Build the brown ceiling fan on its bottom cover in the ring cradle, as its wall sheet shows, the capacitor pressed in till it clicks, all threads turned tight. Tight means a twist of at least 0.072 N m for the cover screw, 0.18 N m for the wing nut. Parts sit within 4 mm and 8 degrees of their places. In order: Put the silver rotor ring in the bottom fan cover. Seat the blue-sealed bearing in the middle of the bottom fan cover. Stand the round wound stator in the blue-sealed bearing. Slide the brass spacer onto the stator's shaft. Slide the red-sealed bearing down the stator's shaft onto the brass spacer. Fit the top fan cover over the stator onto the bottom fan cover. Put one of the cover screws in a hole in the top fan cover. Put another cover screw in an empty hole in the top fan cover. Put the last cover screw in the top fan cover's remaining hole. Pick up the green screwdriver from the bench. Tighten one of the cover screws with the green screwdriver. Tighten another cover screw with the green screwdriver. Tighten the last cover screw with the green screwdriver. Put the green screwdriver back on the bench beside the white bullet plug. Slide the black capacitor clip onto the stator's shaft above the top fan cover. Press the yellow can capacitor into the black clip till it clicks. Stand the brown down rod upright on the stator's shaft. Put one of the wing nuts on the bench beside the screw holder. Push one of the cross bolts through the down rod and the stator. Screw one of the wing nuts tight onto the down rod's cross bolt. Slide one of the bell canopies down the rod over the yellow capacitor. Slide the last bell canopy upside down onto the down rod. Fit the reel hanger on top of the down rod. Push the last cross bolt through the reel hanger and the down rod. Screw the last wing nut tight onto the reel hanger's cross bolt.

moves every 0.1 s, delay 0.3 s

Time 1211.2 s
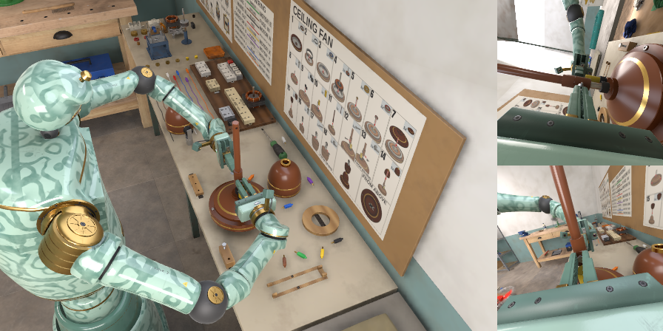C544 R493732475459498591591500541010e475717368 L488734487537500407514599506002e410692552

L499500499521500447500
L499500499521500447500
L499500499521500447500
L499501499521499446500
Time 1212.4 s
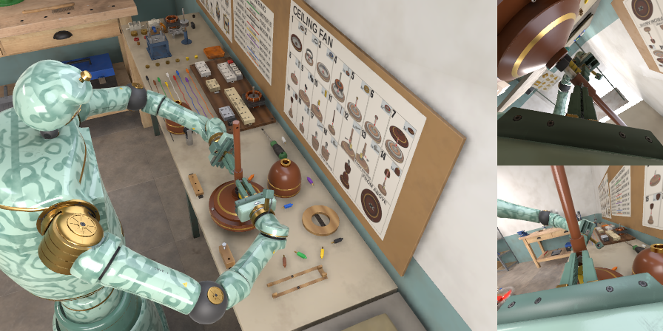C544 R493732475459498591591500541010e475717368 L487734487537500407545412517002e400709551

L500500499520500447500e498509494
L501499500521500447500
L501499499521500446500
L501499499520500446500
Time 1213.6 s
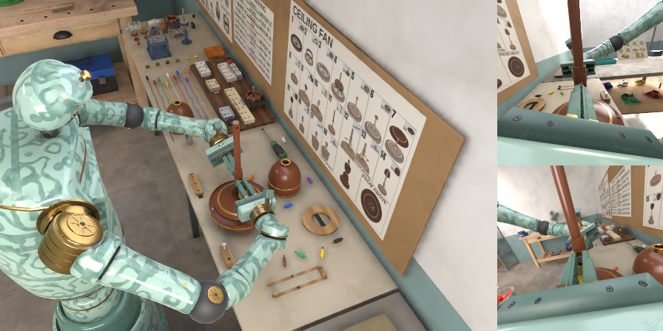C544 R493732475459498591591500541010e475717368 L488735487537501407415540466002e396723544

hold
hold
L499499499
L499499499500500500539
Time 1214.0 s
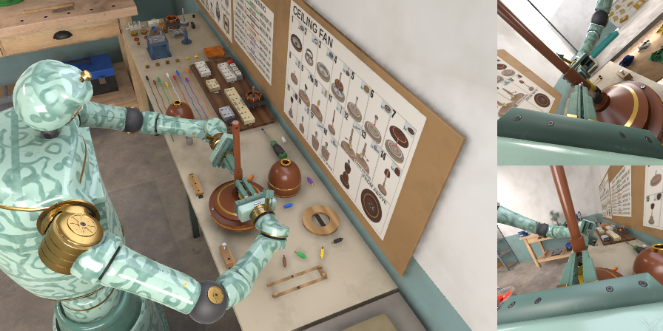C544 R493732475459498591591500541010e475717368 L488734487537501407452586481002e396726542

hold
hold
hold
hold
hold
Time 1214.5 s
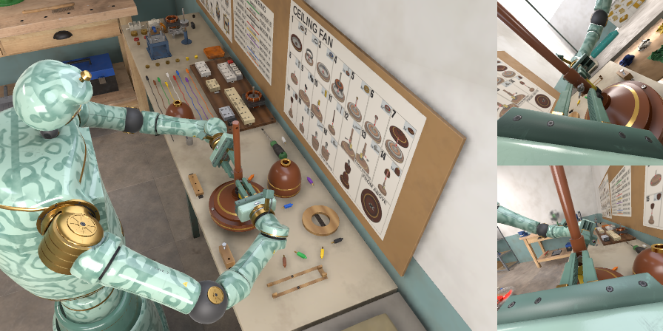C544 R493732475459498591591500541010e475717368 L488734487537501407453586481041e396726542

L500500500495500511500
L499500500488500530500
L499500500482501545500
L499499500480501550500
L499500500480500550500
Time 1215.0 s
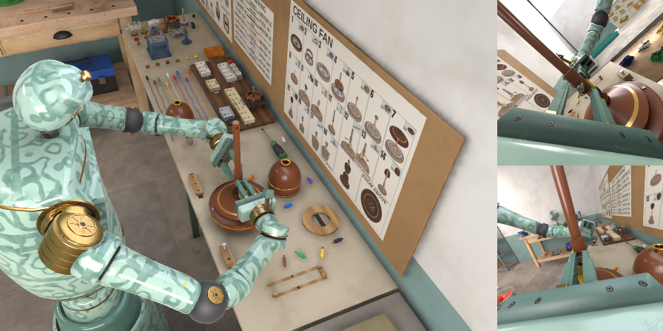C544 R493732475459498591591500541010e475717368 L488734487537500407448583479041e396726542

L498500500481500550500
L499499500481500550500
L499499500480500551500
L499500500480500551500
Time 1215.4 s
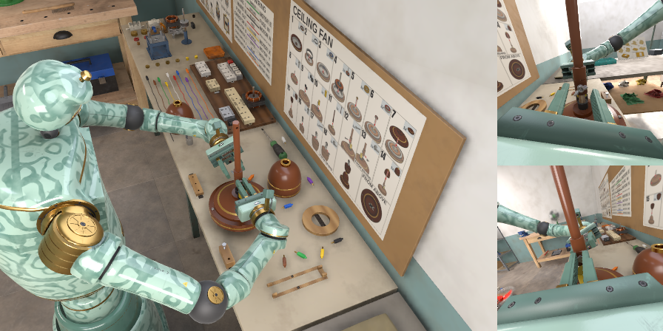C544 R493732475459498591591500541010e475717368 L488735487537500407410524464041e396723544

L499499500480500550500
L499499499480500550500
L499499499480501551500e503488507
L499499500480501551500
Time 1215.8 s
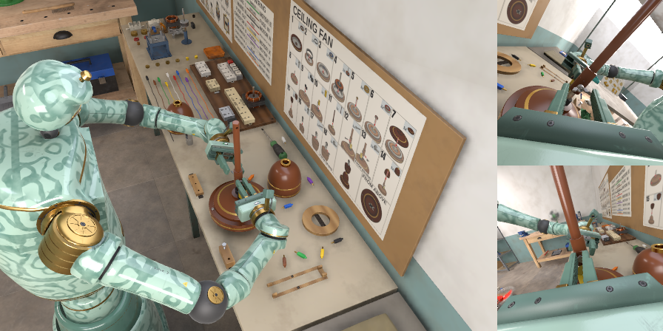C544 R493732475459498591591500541010e475717368 L488734487537500407420449468041e397720546

L499499501481500550500
L499498500481500550500
L499499500480500551500
L500499500480500551500
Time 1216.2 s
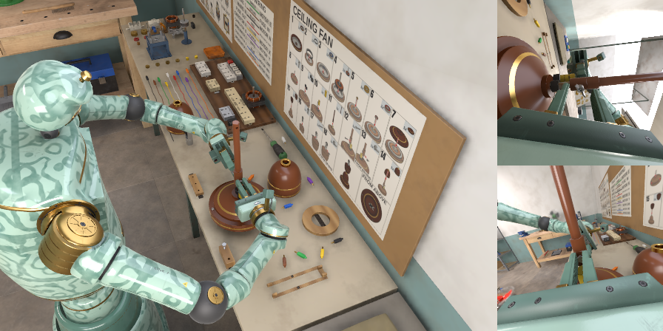C544 R493732475459498591591500541010e475717368 L487734487537500407478403491041e398716549

L500499500480501550500
L500499500480501550500e507485503
L500499500481500551500
L500499501481500551500
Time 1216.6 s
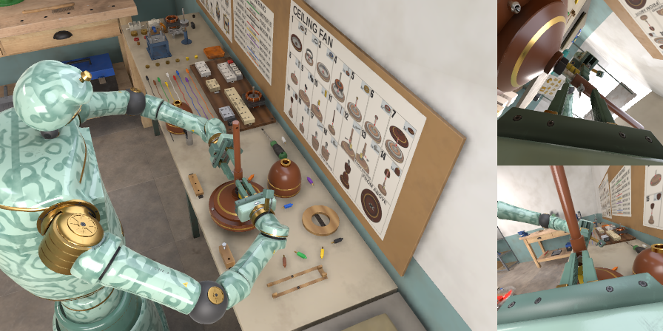C544 R493732475459498591591500541010e475717368 L487734487538500407548414519041e399712551

L500500500480501550500
L500499500480500550500
L500499500481500550500
L500500500480500550500
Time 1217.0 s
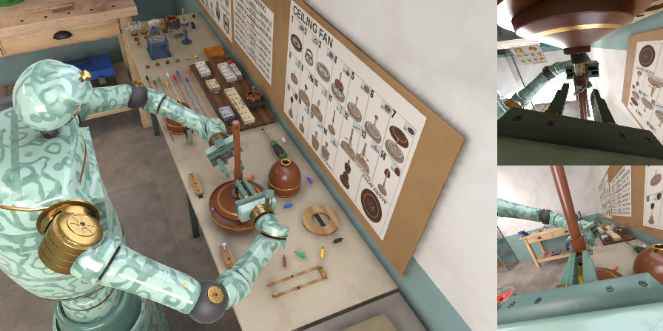C544 R493732475459498591591500541010e475717368 L488734487537500407592486537041e402705552

L500500500480501550500
L500500500480501551500
L500500500480500551500e508484500
L500500500480500550500
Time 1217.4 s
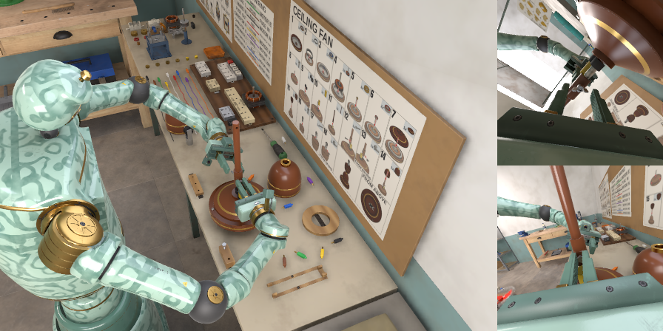C544 R493732475459498591591500541010e475717368 L488734487538500407580551532041e404701553

L500500500480501550500
L499500500481501550500
L499500500481500550500
L499500499485500539500
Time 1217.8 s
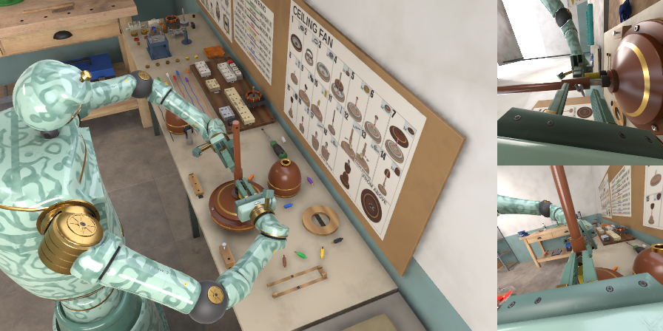C544 R493732475459498591591500541010e475717368 L488734487538500407522597509041e408696552

L500500499492500520500
L500500500
hold
hold
